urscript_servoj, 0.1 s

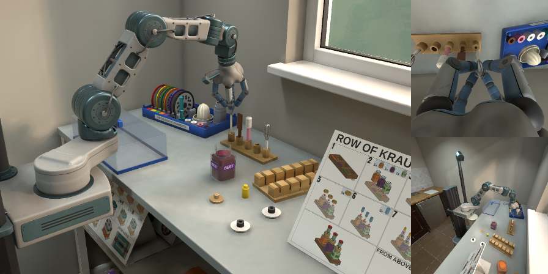R joints -28 33 32 75 -15 59 -37, 719 91 160, 23 12 -97, 66 71 24, 19, tips 0 -18 157, 22 0 157, 0 19 157, -18 0 157. Torso joints 587. Base. Camera -302 -1128 701, 55 74 -39, 80 -60 -1
servoj([-0.4914, 0.5734, 0.5656, 1.3004, -0.2659, 1.0371, -0.6502])
rq_move(226)
set_thumb([0.000, -0.018, 0.157])
set_index([0.022, 0.000, 0.157])
set_middle([0.000, 0.019, 0.157])
set_ring([-0.018, 0.000, 0.157])
set_torso([0.587])
set_base([0.000, 0.000, 0.0000])

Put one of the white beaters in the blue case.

servoj([-0.4793, 0.5244, 0.5427, 1.2361, -0.3240, 1.1224, -0.5745])
rq_move(249)
set_thumb([0.000, -0.012, 0.154])
set_index([0.008, 0.000, 0.150])
set_middle([0.001, 0.007, 0.151])
set_ring([-0.007, 0.000, 0.151])
set_base([0.000, 0.000, -0.0002])
